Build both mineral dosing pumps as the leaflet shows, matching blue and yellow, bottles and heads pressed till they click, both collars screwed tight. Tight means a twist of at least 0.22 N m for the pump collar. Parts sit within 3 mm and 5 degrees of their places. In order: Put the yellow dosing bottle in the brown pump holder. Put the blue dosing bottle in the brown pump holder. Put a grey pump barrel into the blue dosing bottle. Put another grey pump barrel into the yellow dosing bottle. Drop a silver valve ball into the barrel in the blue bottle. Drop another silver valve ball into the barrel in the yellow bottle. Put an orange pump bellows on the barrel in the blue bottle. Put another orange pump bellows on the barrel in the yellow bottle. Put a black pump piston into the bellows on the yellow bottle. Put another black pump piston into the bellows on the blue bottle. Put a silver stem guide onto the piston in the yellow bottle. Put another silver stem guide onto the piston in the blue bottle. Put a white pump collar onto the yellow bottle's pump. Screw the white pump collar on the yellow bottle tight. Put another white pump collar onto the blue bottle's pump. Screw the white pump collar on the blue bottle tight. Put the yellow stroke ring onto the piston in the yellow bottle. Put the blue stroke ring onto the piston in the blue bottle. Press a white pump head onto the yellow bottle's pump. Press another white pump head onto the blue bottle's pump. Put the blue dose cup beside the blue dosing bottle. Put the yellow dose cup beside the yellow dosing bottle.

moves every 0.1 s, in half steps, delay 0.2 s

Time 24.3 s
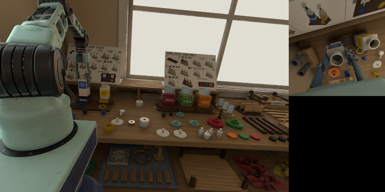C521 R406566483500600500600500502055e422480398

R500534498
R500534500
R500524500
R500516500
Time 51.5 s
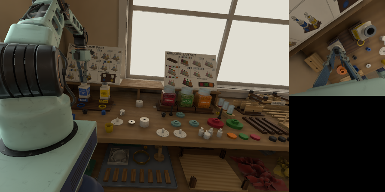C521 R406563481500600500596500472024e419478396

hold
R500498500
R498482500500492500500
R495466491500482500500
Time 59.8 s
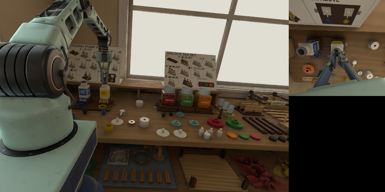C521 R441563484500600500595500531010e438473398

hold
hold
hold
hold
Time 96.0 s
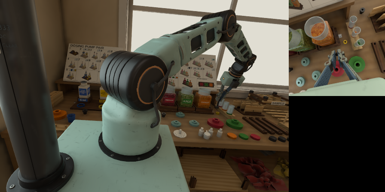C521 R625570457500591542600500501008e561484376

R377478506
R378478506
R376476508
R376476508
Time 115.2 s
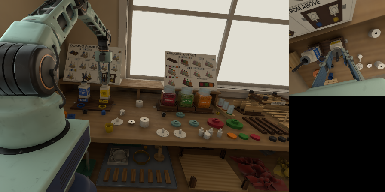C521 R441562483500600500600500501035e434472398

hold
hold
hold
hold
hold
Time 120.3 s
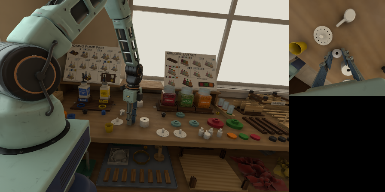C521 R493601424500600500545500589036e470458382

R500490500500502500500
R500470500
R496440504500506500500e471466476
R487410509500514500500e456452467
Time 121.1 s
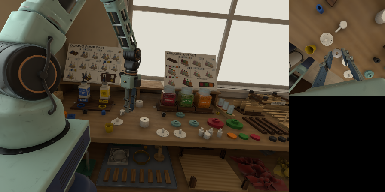C521 R488581427500600501556500583036e461448375

R408450564500524500500
R410452564502522500500
R408450564502522500500
R410452564500522500500
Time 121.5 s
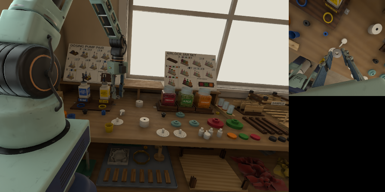C521 R468569441500600500570500572036e449446374

R410452564500524500500
R408452566500524502500
R408452564502522500500
R410452564502522500500
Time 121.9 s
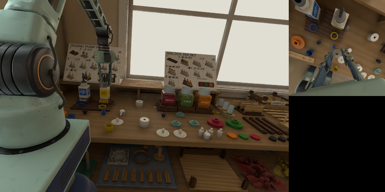C521 R447558455501600499582500558036e439447377

R410454564502524500500
R410456566502524500500
R408466566502522500500
R406482564502518502500
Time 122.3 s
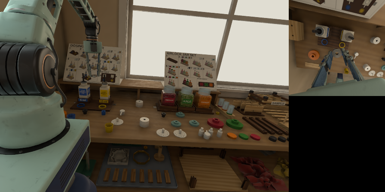C521 R427547469501600500591499542036e430454383

R419496555502514502500
R445508540
R473510521
R491504509
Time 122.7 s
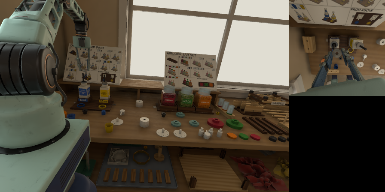C521 R408544481501600499595499531036e422468394

hold
hold
hold
hold
hold
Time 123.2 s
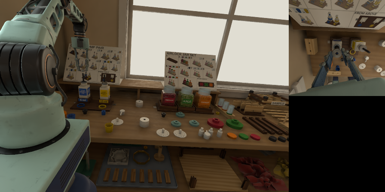C521 R406545483500600500595500531036e421472396

R500504500
R500506500
R500508498
R500506498
R500508500
R500510500
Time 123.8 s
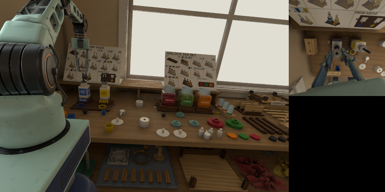C521 R406546483500600500595500531036e421472396

R500510500
R500508500
R500510500
R500512500
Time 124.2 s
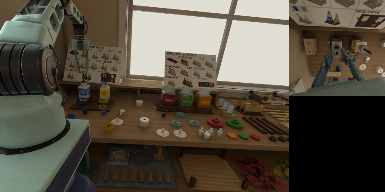C521 R406548483500600500595500531036e421472396

R500510500
R500510500
R500510500
R500510500
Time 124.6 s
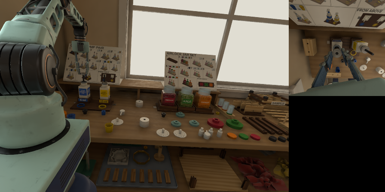C521 R406550483500600500595500531036e421472396

R500510500
R500510500
R500510500
R500510500
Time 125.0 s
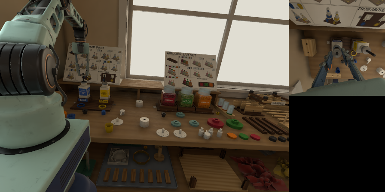C521 R406553483500600500595500531036e420473397

R500510500
R500510500
R500510500
R500510500
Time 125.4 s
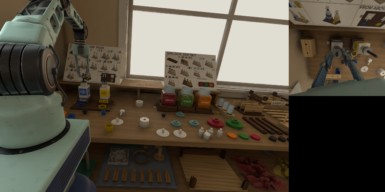C521 R406555483500600500595500531036e420473397

R500510500
R500510498
R500510498
R500510500
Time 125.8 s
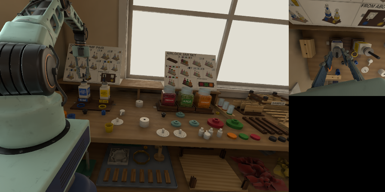C521 R406557483500600500595500531036e420474397

R500510500
R500510500
R500510500
R500510500
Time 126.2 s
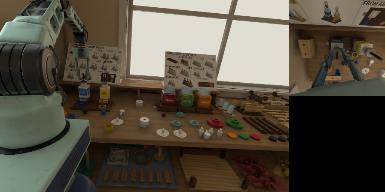C521 R406560482500600500595500531036e420474397

R500510500
R500510500
hold
hold
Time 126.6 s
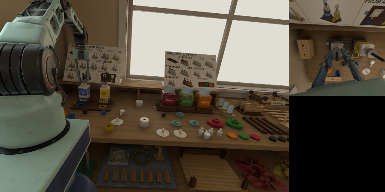C521 R406562483500600500595500531036e420475398

R500502500500500500533
hold
hold
hold
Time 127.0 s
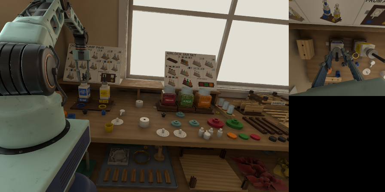C521 R406562482500600500595500531038e420475398

hold
hold
R500496500
R500480500
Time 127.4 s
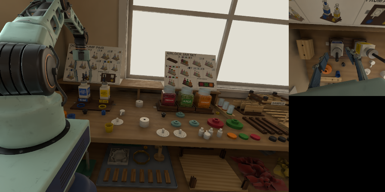C521 R406563482500600500595500531069e420475398

R502458500
R508426501
R520406502500502500500
R556424501498506500500
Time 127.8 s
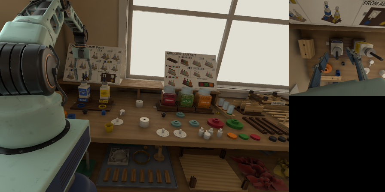C521 R406558482500600500595500531069e420474397

R595458501498508500500
R618486504500510500500
R623498502500510500500
R623504502498510500500e546502505
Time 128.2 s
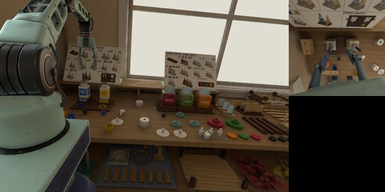C521 R418542483500600500596500528069e427469396

R621508502498510500500e545510509
R619518502500508498500
R617532502500508498500
R608552503500510500500
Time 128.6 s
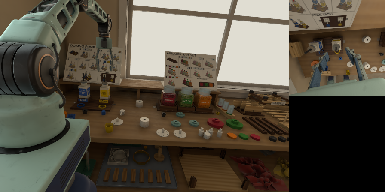C521 R445543484500600500598500520069e438469397

R598568503500510500500
R595578501500510498500
R590578503502510498500
R590578502502508500500
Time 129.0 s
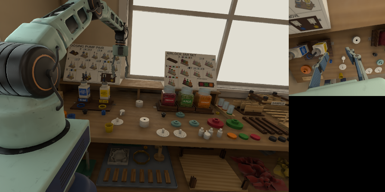C521 R469553485500600499599501513069e449475400

R590578502500508500500
R588578502500510498500
R580576501502510498500
R554562502
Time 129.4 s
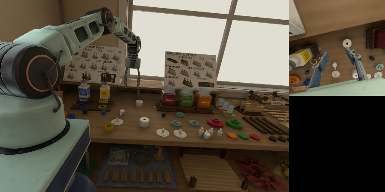C521 R489571485499600499600501506069e461488404

R526544501500504500500
R508522501
hold
R500500500502500498500
